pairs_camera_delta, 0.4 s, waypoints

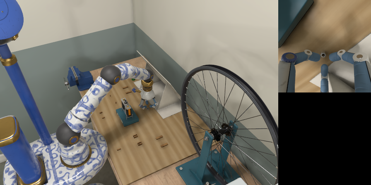R 57 90 1565, 4 76 65, 76 -45 47, 24, tips 0 -20 132, 18 10 132, -17 10 132. Base. Camera 1140, -4 -75 -66

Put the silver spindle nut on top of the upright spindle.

position x=+0 y=+25 z=+17 rotation rx=+0.0 ry=+0.1 rz=+0.1 grip=+1 index index_x=+1 index_y=+0 index_z=+0 middle middle_x=+0 middle_y=+0 middle_z=+0 | base forward=+0 left=+0 turn_left=+0.0
